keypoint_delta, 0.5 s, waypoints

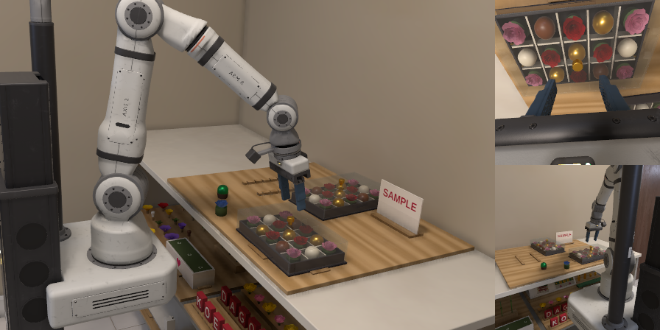R 142 487 1234, 21 97 11, -46 0 89, 59. Base. Camera 1404, 2 31 95, 100 -6 0

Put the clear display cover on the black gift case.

R500432501499499500499499500 B500500500
